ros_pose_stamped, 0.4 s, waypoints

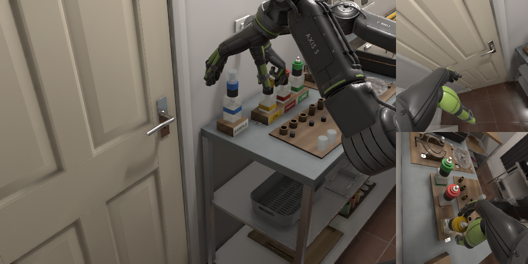R 565 -247 156, 18 11 -98, -85 -48 -21, 45, tips 8 17 124, 26 76 126, 7 78 125, -10 43 57, -22 42 51. L 463 339 442, 0 0 -100, -100 0 0, 96, tips 15 12 123, 21 -106 124, 4 -106 125, -13 -107 122, -28 -104 102. Base. Camera 191 1091 831, 38 -75 -54, -90 -42 -4
right_pose: {position: {x: 0.5646, y: -0.2468, z: 0.1561}, orientation: {x: -0.858, y: 0.504, z: -0.050, w: 0.091}}
right_gripper: {position: 0.0449}
right_thumb: {thumb_x: 0.0083, thumb_y: 0.0170, thumb_z: 0.1241}
right_index: {index_x: 0.0259, index_y: 0.0756, index_z: 0.1258}
right_middle: {middle_x: 0.0067, middle_y: 0.0780, middle_z: 0.1253}
right_ring: {ring_x: -0.0102, ring_y: 0.0429, ring_z: 0.0568}
right_little: {little_x: -0.0219, little_y: 0.0418, little_z: 0.0514}
left_pose: {position: {x: 0.4628, y: 0.3390, z: 0.4419}, orientation: {x: 0.708, y: -0.707, z: 0.000, w: 0.003}}
left_gripper: {position: 0.0960}
left_thumb: {thumb_x: 0.0150, thumb_y: 0.0120, thumb_z: 0.1231}
left_index: {index_x: 0.0211, index_y: -0.1056, index_z: 0.1242}
left_middle: {middle_x: 0.0040, middle_y: -0.1062, middle_z: 0.1253}
left_ring: {ring_x: -0.0125, ring_y: -0.1069, ring_z: 0.1215}
left_little: {little_x: -0.0281, little_y: -0.1044, little_z: 0.1022}
base: {forward: 0.0000, left: 0.0000, turn_left: 0.000}

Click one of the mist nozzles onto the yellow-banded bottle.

right_pose: {position: {x: 0.5643, y: -0.2472, z: 0.1682}, orientation: {x: -0.858, y: 0.504, z: -0.050, w: 0.092}}
right_gripper: {position: 0.0569}
right_thumb: {thumb_x: 0.0146, thumb_y: 0.0108, thumb_z: 0.1241}
right_index: {index_x: 0.0241, index_y: 0.0828, index_z: 0.1252}
right_middle: {middle_x: 0.0059, middle_y: 0.0827, middle_z: 0.1253}
right_ring: {ring_x: -0.0102, ring_y: 0.0388, ring_z: 0.0636}
right_little: {little_x: -0.0221, little_y: 0.0399, little_z: 0.0572}
left_pose: {position: {x: 0.4625, y: 0.3391, z: 0.4420}, orientation: {x: 0.708, y: -0.707, z: 0.000, w: 0.003}}
base: {forward: 0.0001, left: 0.0000, turn_left: 0.000}
